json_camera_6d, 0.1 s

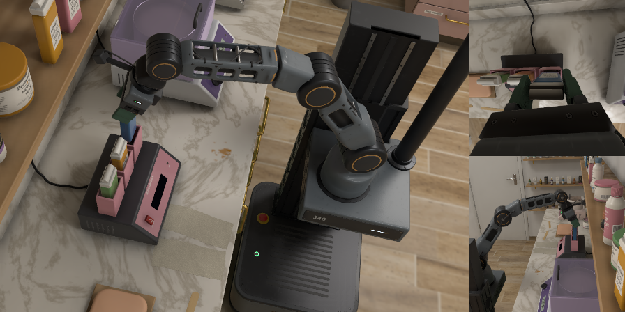R -243 -111 1201, -55 45 70, 5 -82 57, 52. Camera 2097, 12 -56 -82
{"arm": {"position": [-0.243, -0.111, 1.201], "rotation": [-0.830, -0.353, -0.431, 0.054, -0.820, 0.569], "gripper": 0.052}}

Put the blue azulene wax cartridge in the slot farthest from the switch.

{"arm": {"position": [-0.243, -0.109, 1.203], "rotation": [-0.831, -0.353, -0.430, 0.054, -0.820, 0.569], "gripper": 0.043}}
